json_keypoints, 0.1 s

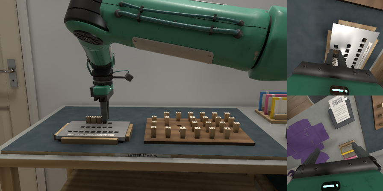R 574 64 246, 0 0 -100, 0 100 0, 110. L 384 801 58, 1 -1 -100, -97 -25 -1, 16. Base. Camera -357 418 320, 93 30 -22, 30 -95 -1
{"right": {"points": [574.4, 64.6, 366.1, 574.1, -0.6, 246.2, 574.2, 129.4, 246.0]}, "left": {"points": [383.3, 802.3, 177.6, 367.1, 796.4, 57.5, 401.9, 805.3, 57.7]}, "base": [0.0, 0.0, 0.000]}

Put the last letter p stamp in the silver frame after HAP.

{"right": {"points": [574.5, 64.6, 366.1, 574.2, -0.8, 246.3, 574.2, 129.2, 245.9]}, "left": {"points": [383.2, 801.5, 170.4, 374.9, 797.8, 50.4, 394.2, 802.7, 50.5]}, "base": [0.0, -0.1, 0.000]}
